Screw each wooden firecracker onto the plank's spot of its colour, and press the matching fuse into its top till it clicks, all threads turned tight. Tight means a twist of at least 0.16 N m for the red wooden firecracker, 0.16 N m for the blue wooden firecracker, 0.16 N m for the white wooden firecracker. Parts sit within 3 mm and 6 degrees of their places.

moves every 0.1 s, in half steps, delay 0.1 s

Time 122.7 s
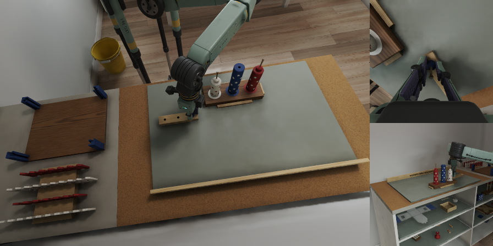C566 R493662329500600500461500408020e541594405

hold
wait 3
R500472500
R502444500
R506418503
R511406508
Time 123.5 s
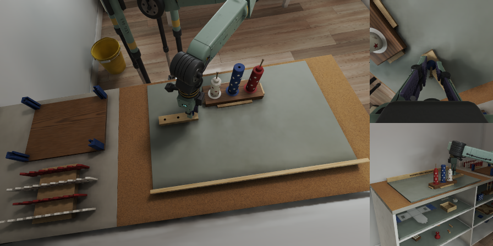C566 R493657329500600500461500408020e541591405

R520398512
R529400519
R542406525
R552412531e496464548
R561422537
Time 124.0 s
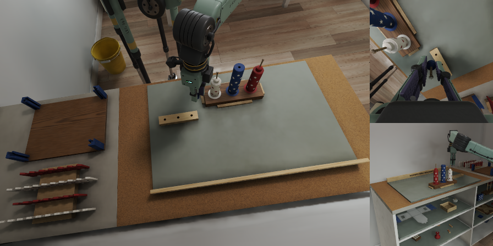C566 R500630333500600500461500408020e540581413

R568432542
R575440545
R579450548
R585462551
R585476551
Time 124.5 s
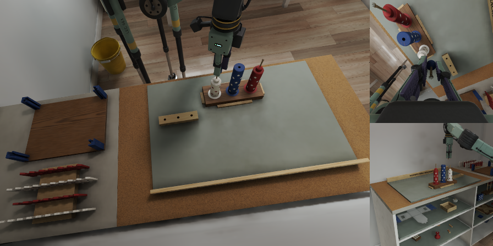C566 R521611346500600500461500408020e541577432

R573492545
R559508536
R533520520
R513526506
R502518500
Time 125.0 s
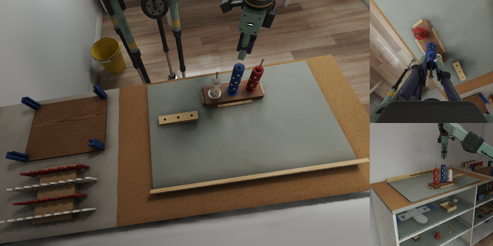C566 R536611355500600500461500408020e542580440

R500508500
hold
hold
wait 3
R500518498
R500538498e505512507
